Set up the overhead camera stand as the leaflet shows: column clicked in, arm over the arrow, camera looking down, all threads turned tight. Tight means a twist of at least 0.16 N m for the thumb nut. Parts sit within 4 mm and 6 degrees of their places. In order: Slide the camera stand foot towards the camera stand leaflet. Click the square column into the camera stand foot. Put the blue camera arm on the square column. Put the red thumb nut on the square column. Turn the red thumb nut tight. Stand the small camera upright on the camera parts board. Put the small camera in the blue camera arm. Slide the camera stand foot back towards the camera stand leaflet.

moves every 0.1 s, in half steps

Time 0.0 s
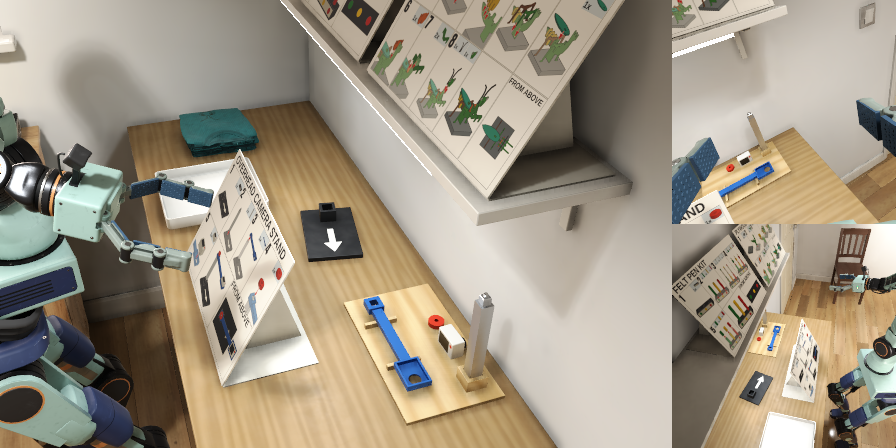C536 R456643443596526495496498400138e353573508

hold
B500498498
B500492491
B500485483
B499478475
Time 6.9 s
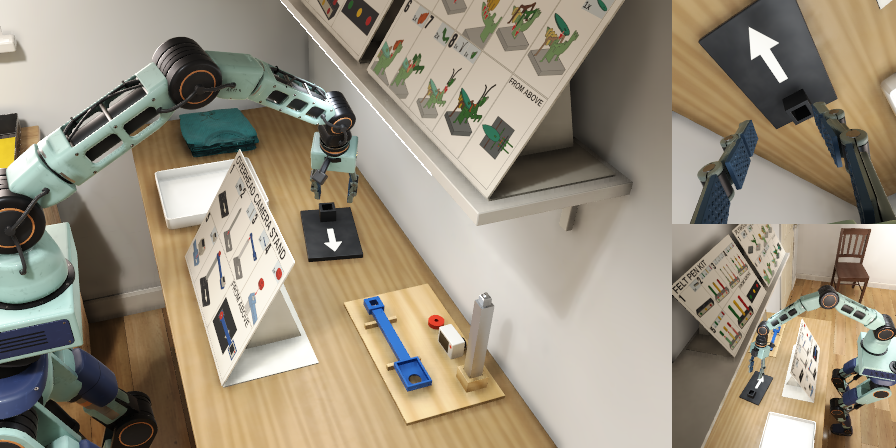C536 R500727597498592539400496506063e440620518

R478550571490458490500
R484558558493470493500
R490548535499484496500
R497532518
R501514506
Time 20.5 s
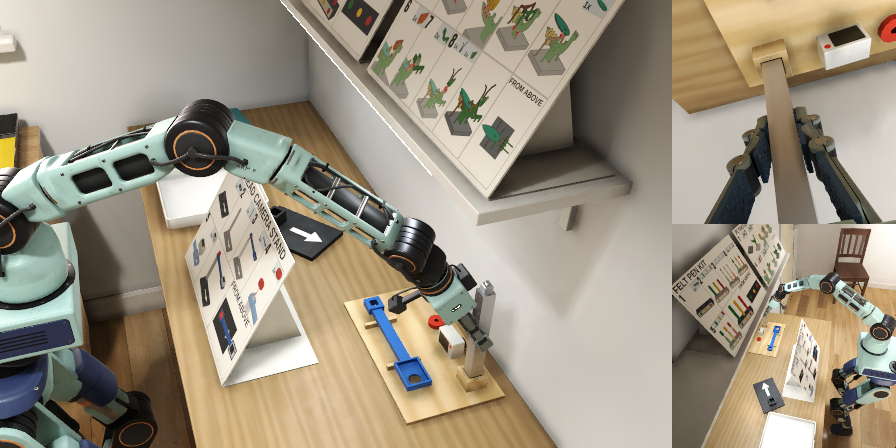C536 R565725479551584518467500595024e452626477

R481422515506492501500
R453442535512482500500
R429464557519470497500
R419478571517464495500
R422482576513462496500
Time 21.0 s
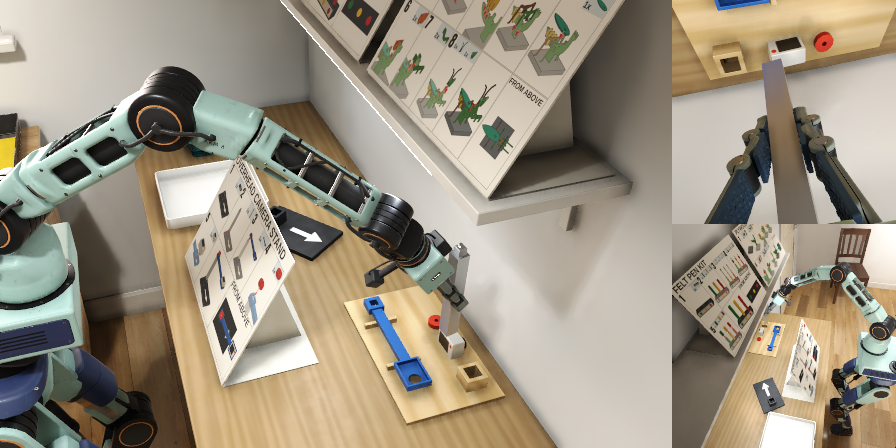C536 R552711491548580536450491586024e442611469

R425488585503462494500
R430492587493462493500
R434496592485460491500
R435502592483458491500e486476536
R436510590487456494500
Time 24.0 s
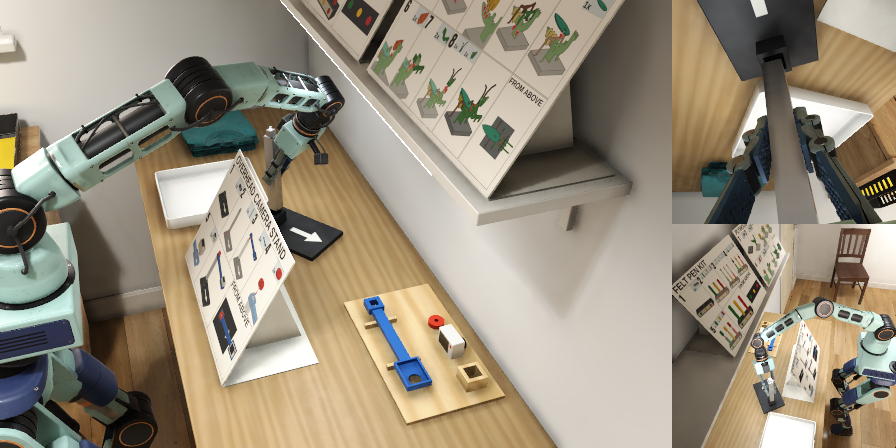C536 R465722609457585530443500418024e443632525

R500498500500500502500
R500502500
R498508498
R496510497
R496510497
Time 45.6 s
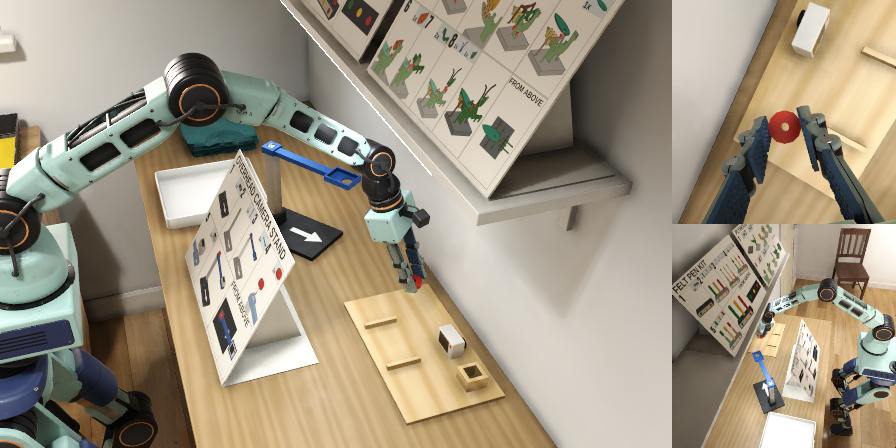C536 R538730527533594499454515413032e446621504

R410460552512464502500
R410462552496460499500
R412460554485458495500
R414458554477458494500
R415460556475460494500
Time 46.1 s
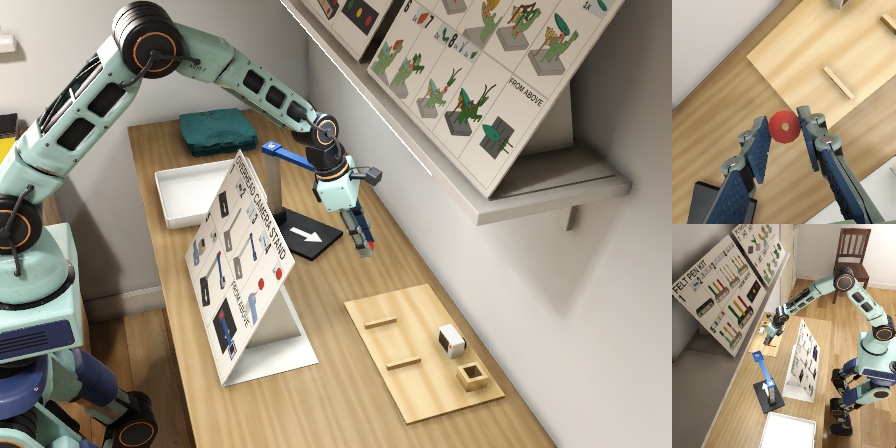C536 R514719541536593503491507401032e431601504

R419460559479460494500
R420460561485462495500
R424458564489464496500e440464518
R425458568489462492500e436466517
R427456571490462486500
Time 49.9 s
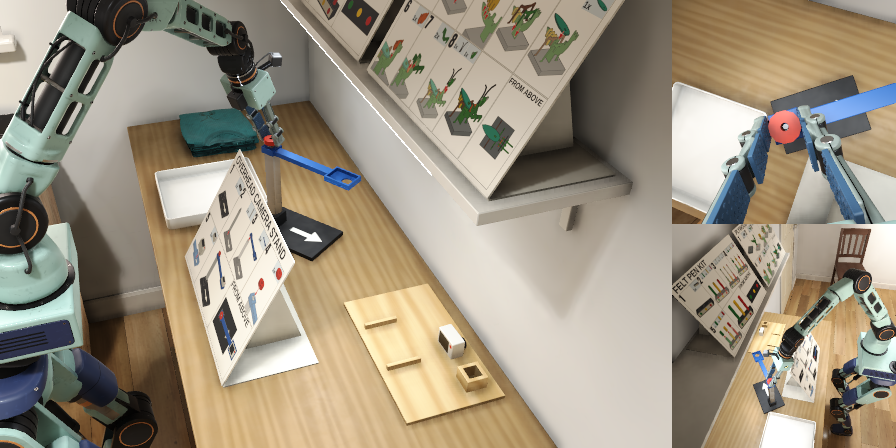C536 R463696609524592531579500439032e414592516

R500504500500546500500
R500504500500554500500
R500504502500560502500
R500504502500562502500
R500504502500562500500
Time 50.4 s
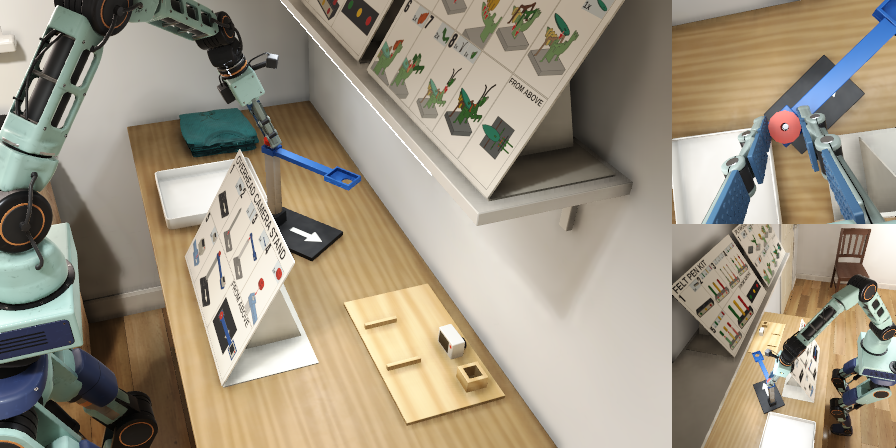C536 R463696609536592515537501407032e406594527

R500504500500562500500
R500504502500562500500
R500504502500556500500
R500504500500550500500
R500504500500540500500
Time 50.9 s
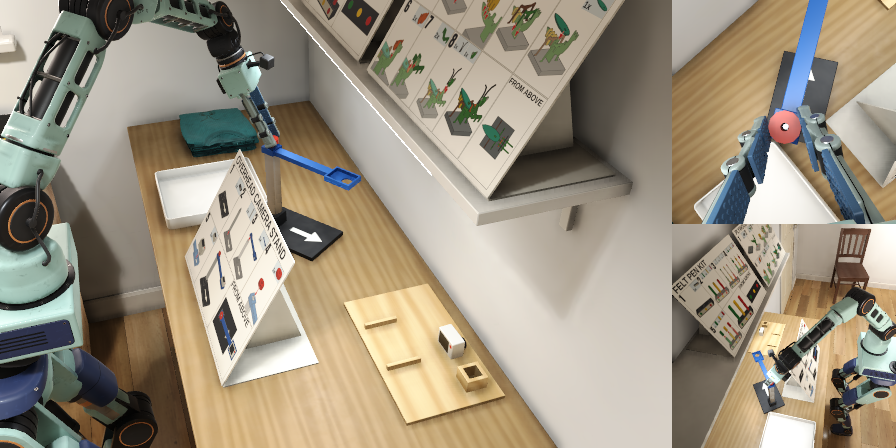C536 R463696609538592494484501401032e403601538

R500504500500528500500
R500504500500516502500
hold
R500504500
hold
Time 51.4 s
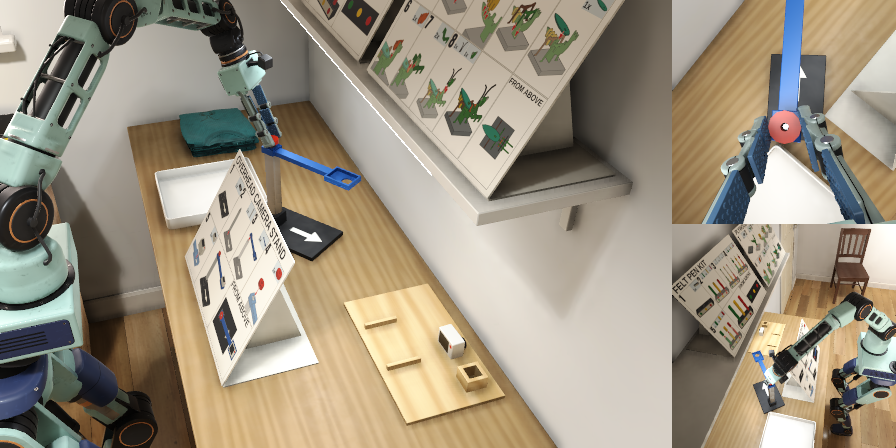C536 R463696609536593489471500404032e403604541

R500504500500500500514
hold
hold
hold
hold
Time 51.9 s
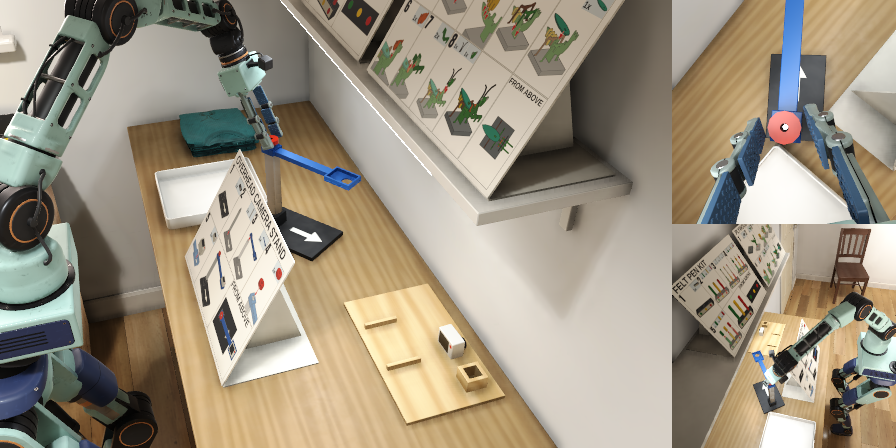C536 R463696609536593489471500404046e403604541

R500500500501500506500
R500500500504500513500
R504500499506498521500
R504500499509498532500
R504502499511498542500
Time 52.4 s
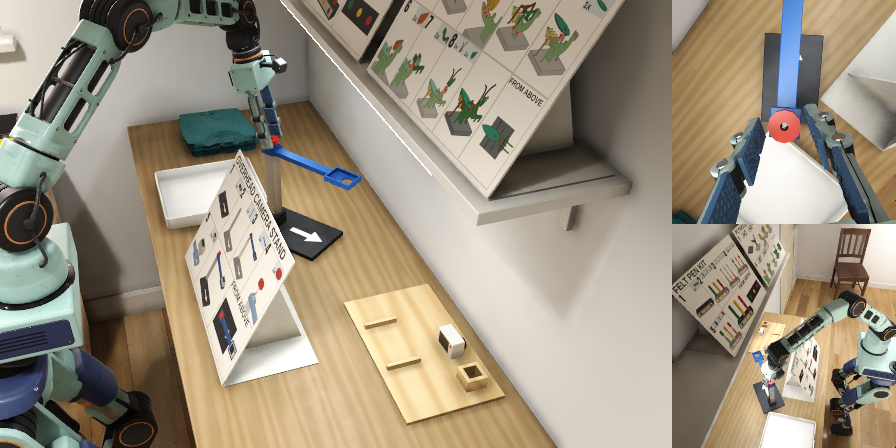C536 R463696609517598495472500404046e410605538

R502502498513490545500
R502500498507458532500
R500500500504426513500
R498502502502412502500
R500500500500412500500
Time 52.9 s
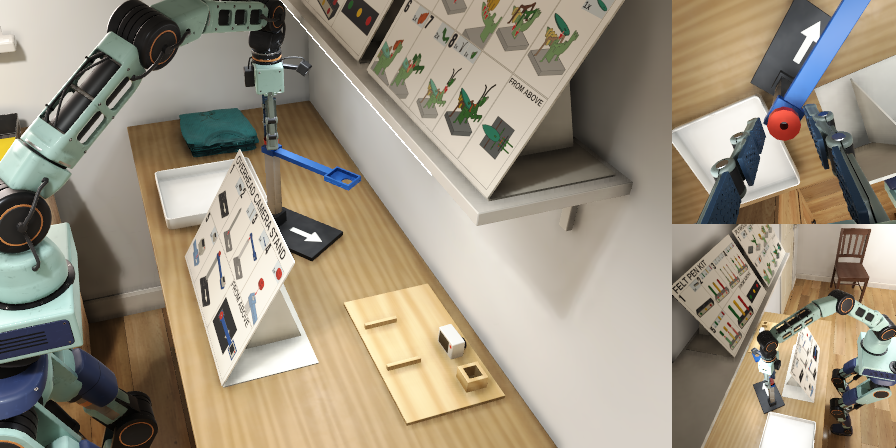C536 R464696609499600501527501404046e421610534

R502500498500420500500
R500500500500432500500
R500500500500452500500
R500500502500470500500
R500502500500486500500
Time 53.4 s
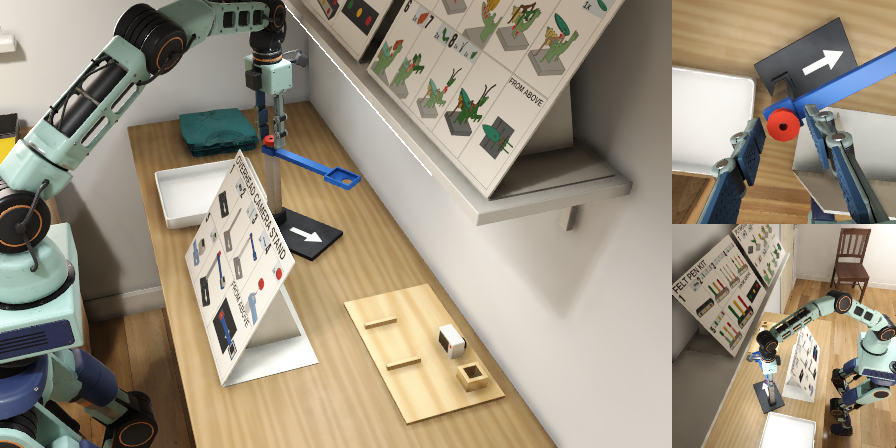C536 R464696609500600500569501427046e424612532

hold
hold
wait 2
R498500500500500500482
hold
hold
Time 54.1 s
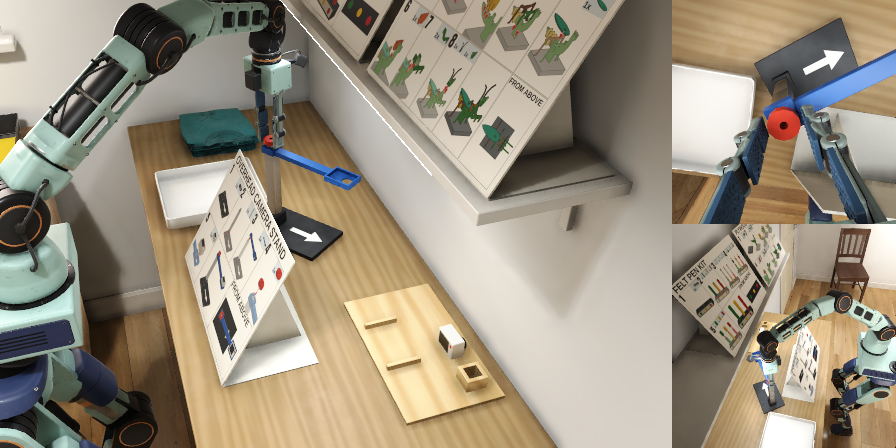C536 R464696609500600500569501428034e424612532

hold
hold
hold
R500500500500504500494
R500500500500522500500
R500500500500546500500
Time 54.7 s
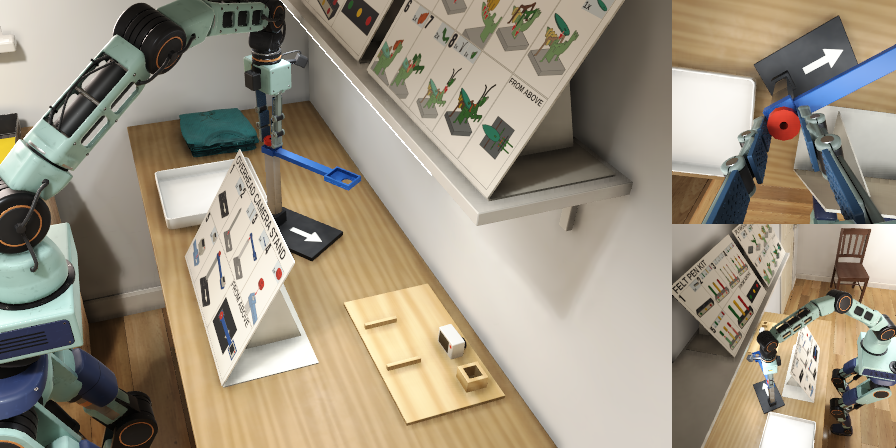C536 R464696609499600500564501423032e424611532

R500500500500574500500
R500500500500594500500
R500500500500604500500
R500500500500606500500
R500500498500606500500
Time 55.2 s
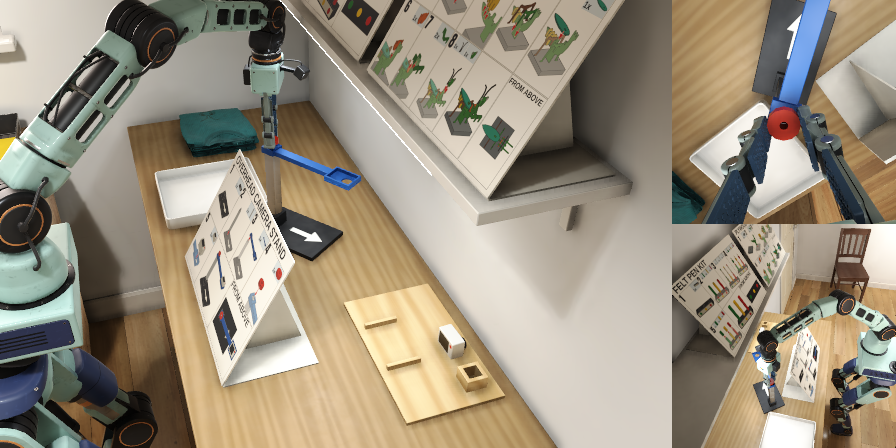C536 R464696609499600501483501401032e420610535

R500500498498604500500e477496516
R500500498498606500500
R500500498498606500500
R500500498498606500500
R500500498498606500500
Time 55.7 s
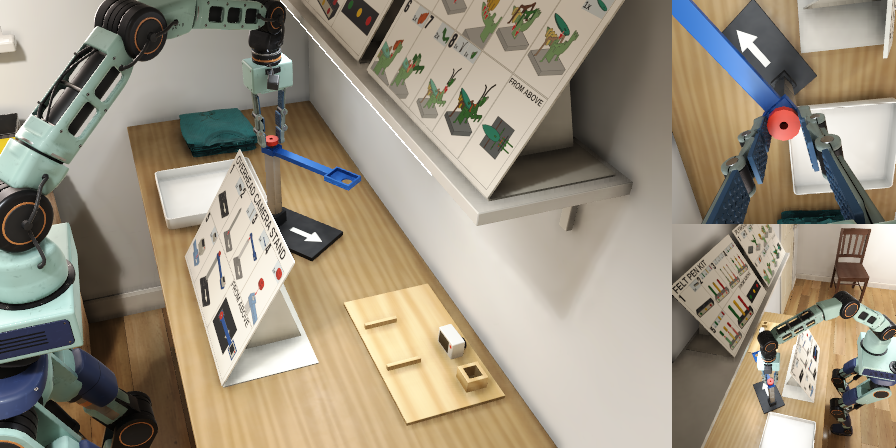C536 R464697609500600501408500461032e415609538

R500500498498604500500
R500500498498606502500
R500500498498606502500
R498500498498606500500
R498500498500606500500
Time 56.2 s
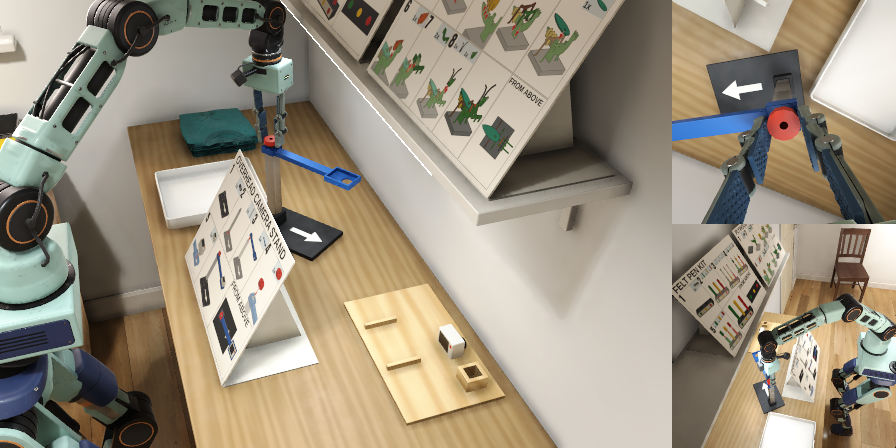C536 R464697609500600501418499557032e410609541

R498500498500604502500
R498500498498604502500
R498500498498606500500
R498500498500606500500
R498500498500606500500
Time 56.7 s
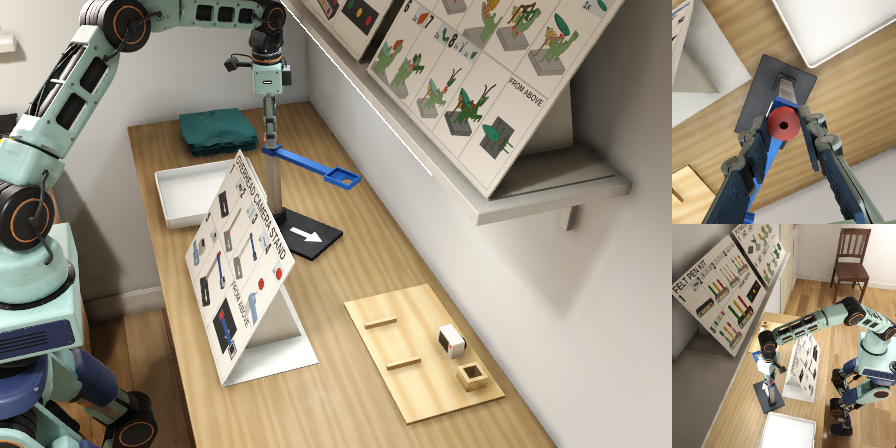C536 R464697609500600501504499600032e406610545

R498500500498604502500
R498500500498606502500e481512519
R498500500500606500500
R498500500498604500500
R498500500498604500500
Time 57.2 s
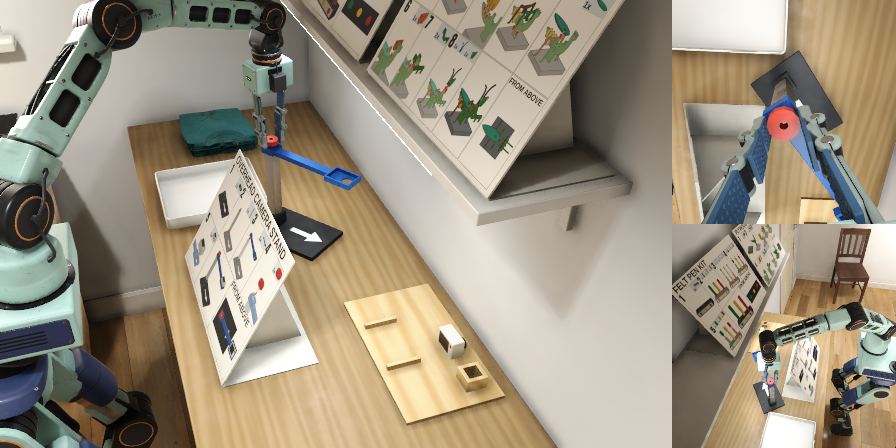C536 R464697609499600501586500551032e402611549

R498500500498606500500
R500500500498604500500
R500500500498602500500
R500500500500584500500
R500500500500560500500
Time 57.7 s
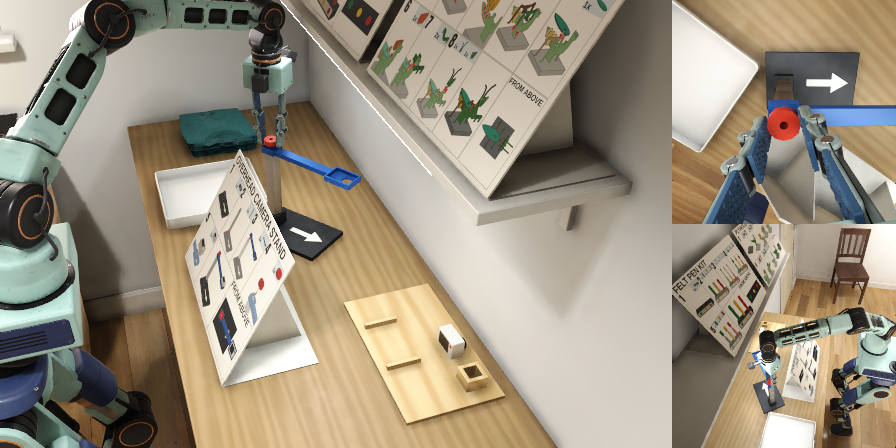C536 R464697609500600501592501462032e398614552

R500500500500532500500
hold
hold
R500500500500500500512
hold
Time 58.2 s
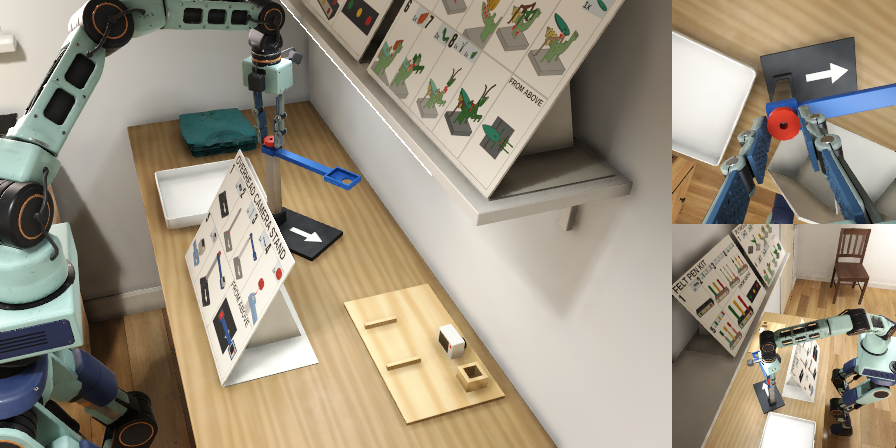C536 R464697609500600501586501449033e398614552

hold
hold
R500500500500496500500
R500500500500476500500
R500500500500454500500
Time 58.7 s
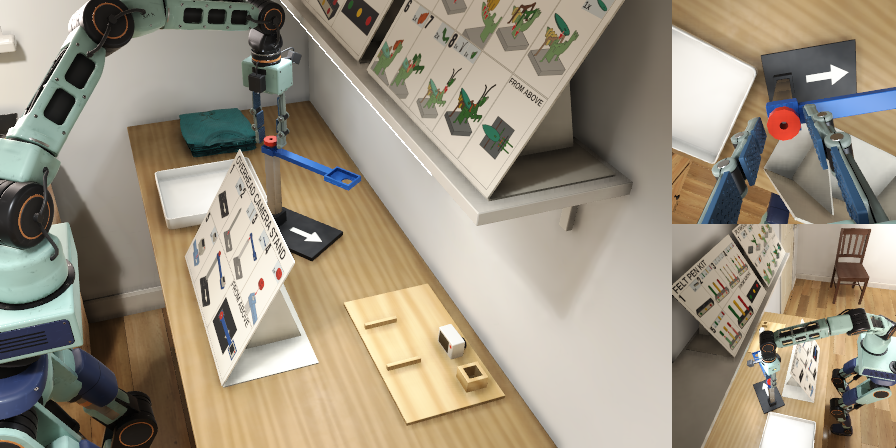C536 R464697609500600501590501456044e398614552

R500498500500426500500
R502498498500402500500
R500500500500394500500
R500502500500394502500e512498492
R500500500500392502500
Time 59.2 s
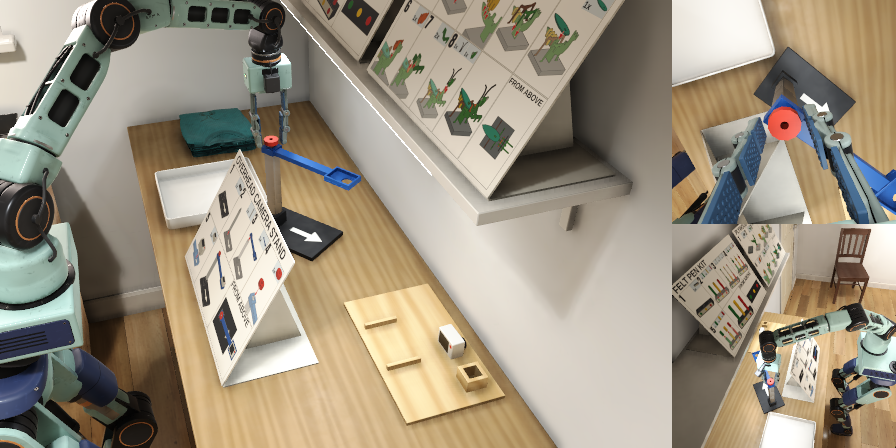C536 R464697609500600500592500540044e401612549

R500500500500392500500
R500500500502392500500
R500500500502392500500
R500500500500392500500
R500500500500392500500
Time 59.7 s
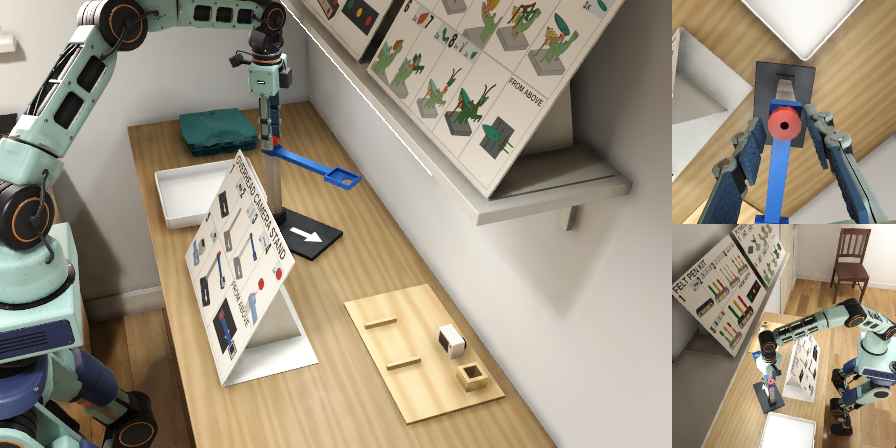C536 R464697609500600501513499599044e405610545

R500500500500392500500
R500500500500392500500
R500500500500392500500
R500500500500394502500
R500500500500394502500
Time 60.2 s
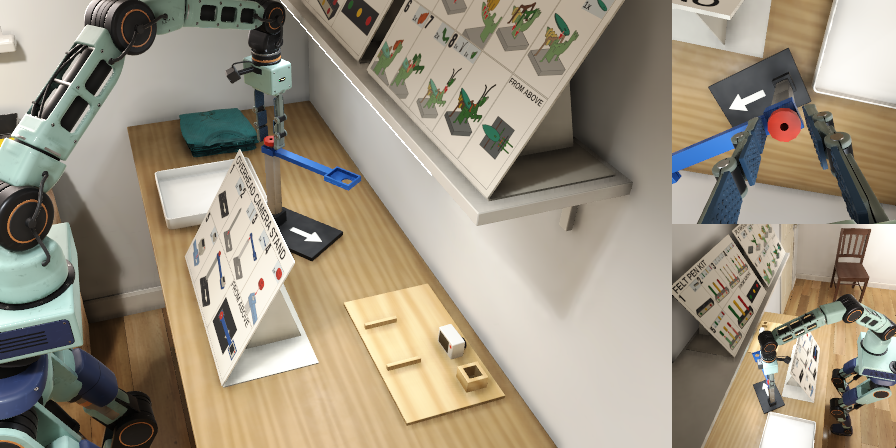C536 R464697609500600500422499562044e410609542

R500502500502394500500
R500500500502392500500
R500500500500392500500
R500500500500392500500e511502494
R500500500500392500500
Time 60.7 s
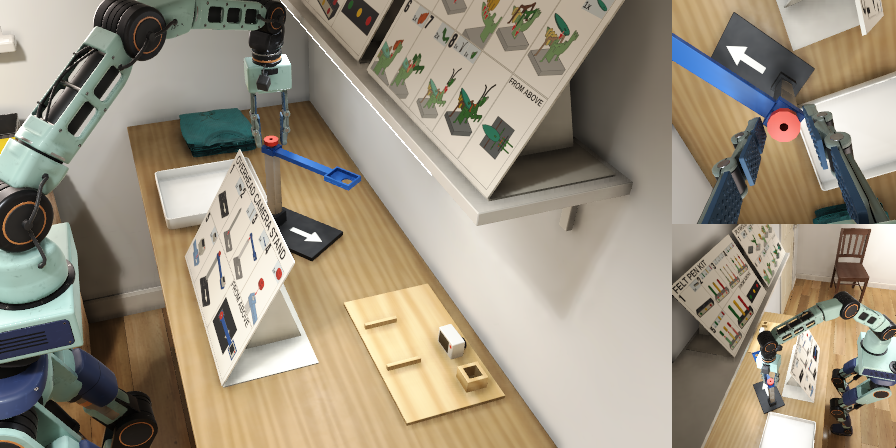C536 R464697609499600500406500466044e415609538

R500500500500392500500
R500500500500394500500
R500502500502394500500
R500500500502392500500
R500500500500392500500
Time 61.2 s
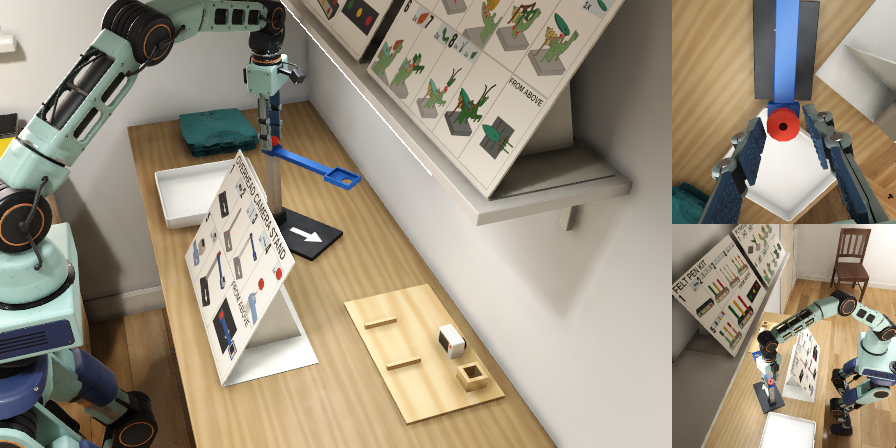C536 R464697609500600501480501402044e419610535

R500500500500392500500
R500500500500394500500
R500500500500398500500
R500500500500416500500
R500500500500436500500
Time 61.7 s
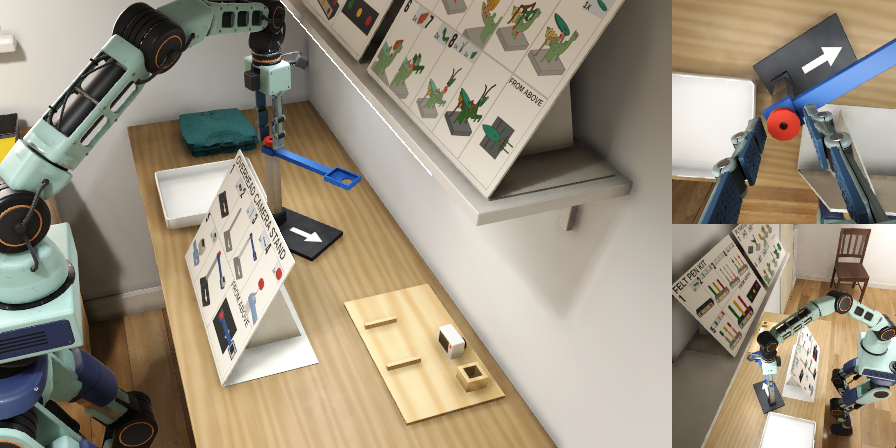C536 R464697609500600500568500427044e424611532

R500500500502452502500
R500502500500464502500e516510491
R500500500500478500500
hold
hold
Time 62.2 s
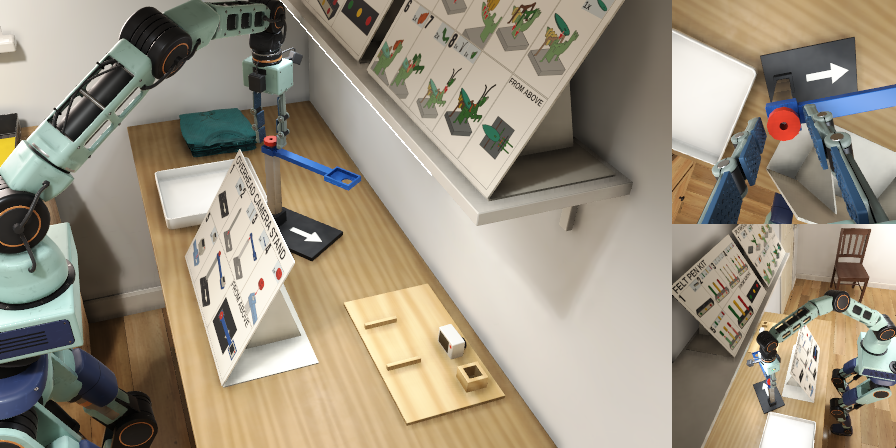C536 R464697609499600500586501449044e426613531

hold
R500500500500502500484
R500500500
hold
hold
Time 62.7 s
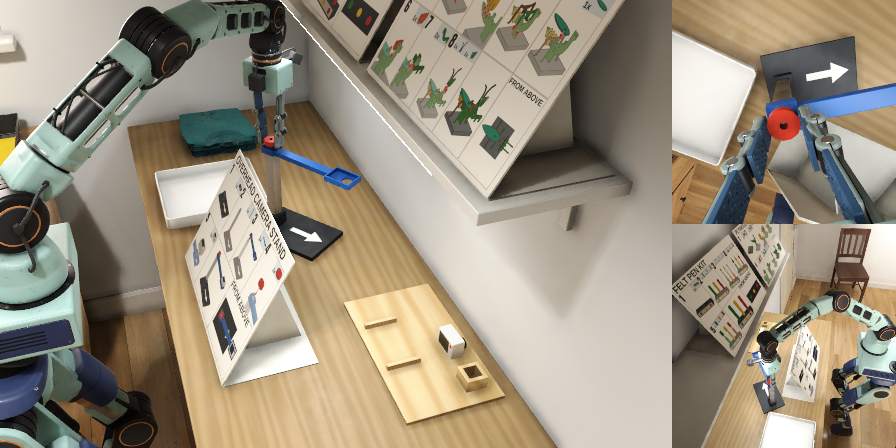C536 R464697609499600500586501449032e426613531

hold
hold
R500500500500502500495
R500500500500522500500
R500500500500546500500
R500500500500574500500
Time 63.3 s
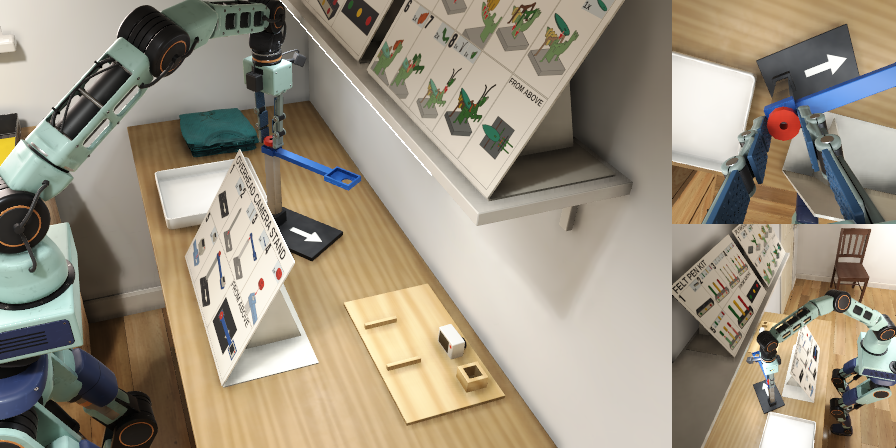C536 R464697609499600501571501429032e426612531

R500500500500594500500
R500500500500602500500
R500500500498606500500
R500500500498606500500
R500500500500606500500
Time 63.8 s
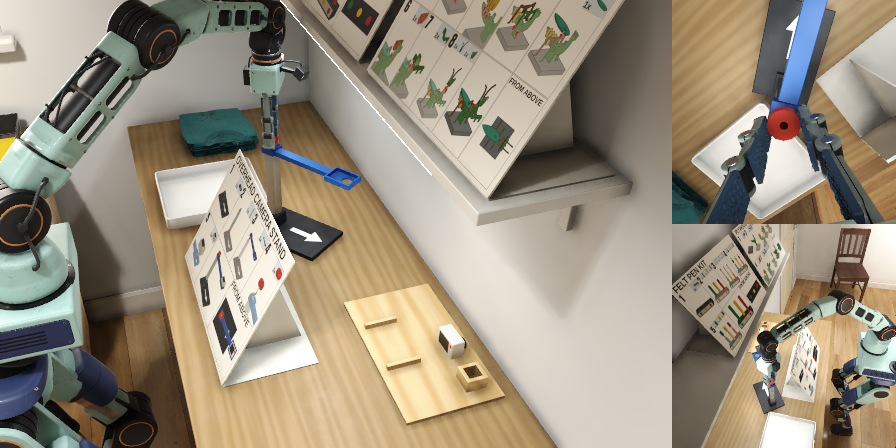C536 R464697609499600501481501402032e421610534

R500500500498606500500
R500500500498606500500
R500500498498606500500
R500500498498606500500
R500500498498604502500
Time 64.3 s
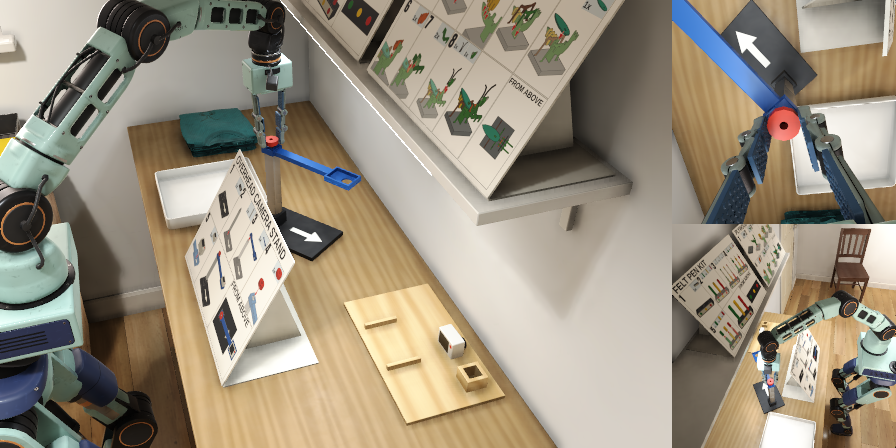C536 R464697609500600501407500464032e417609537

R500500498498604502500
R500500498498604502500
R500500498498606502500
R498500498498606500500
R498500498500606500500
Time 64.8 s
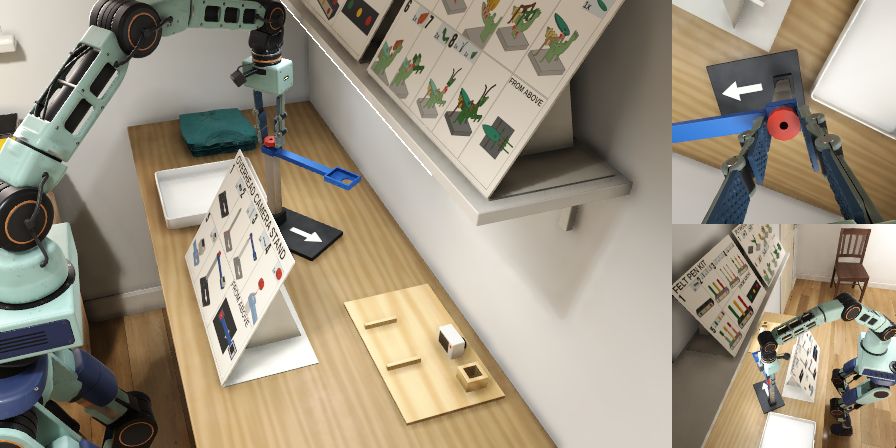C536 R464697609500600501419499559032e412609540

R498500498500606500500
R498500498498604502500
R498500498500606502500
R498500500500606500500
R498500500498606500500
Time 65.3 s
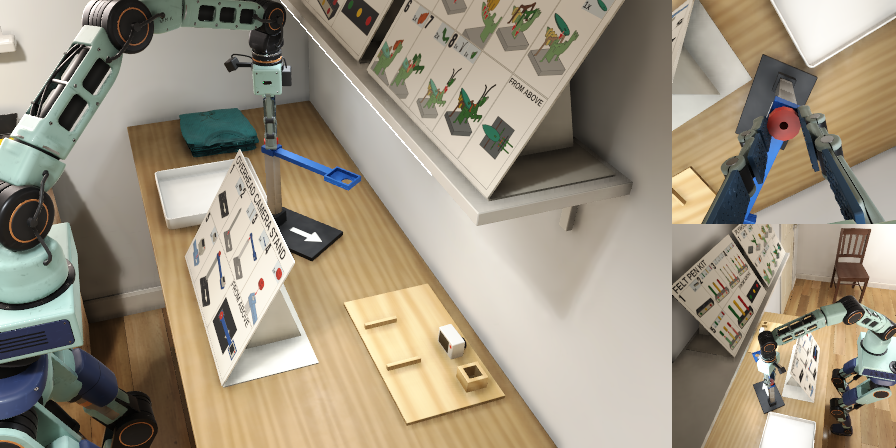C536 R464697609500600501506499600032e408609543

R498500500500606500500
R498500500500604500500
R498500500498604500500
R498500500498606500500
R498500500500606500500
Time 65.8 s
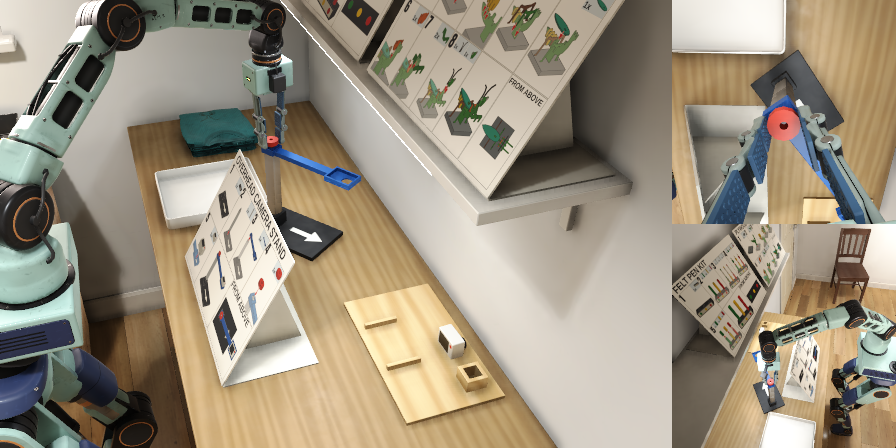C536 R464697609500600501587500549032e404611547

R498500500500604500500
R500500500498600500500
R500500500500584500500
R500500500500560500500
R500500500500532500500
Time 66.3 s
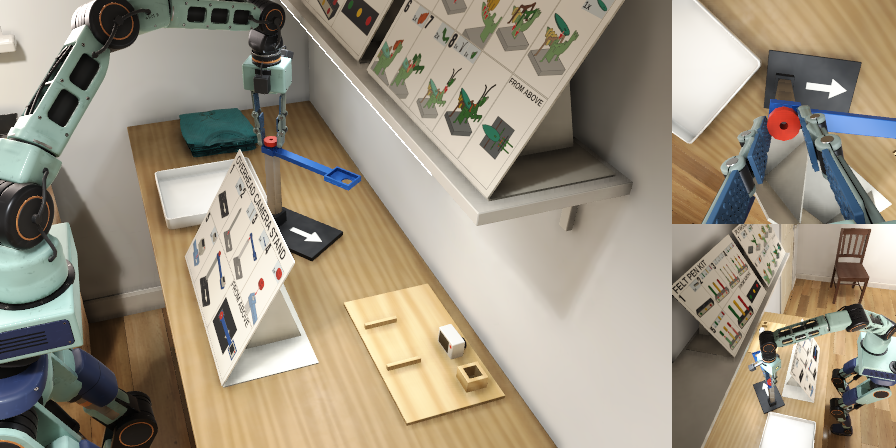C536 R464697609500600501597500476032e401612550

R500500500500510500500
hold
hold
R500500500500500500512
hold
hold
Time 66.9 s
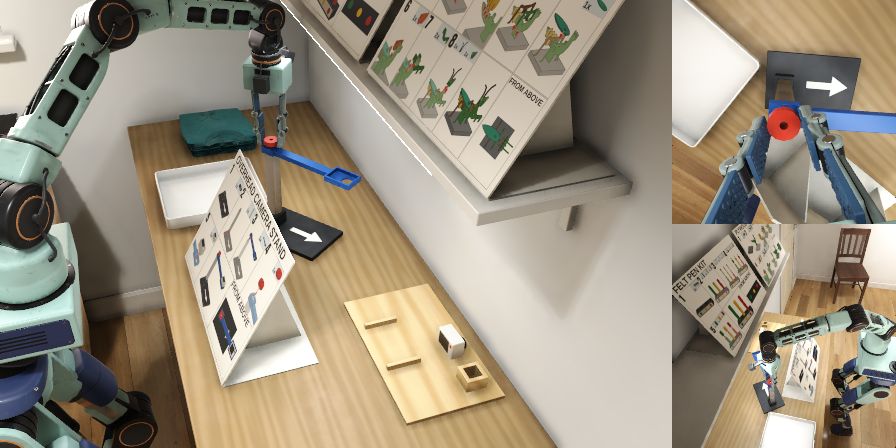C536 R464697609500600501597500474039e401612550

hold
hold
hold
R500500500500488500500
R500500500500466500500
R500500500500440500500e505500497
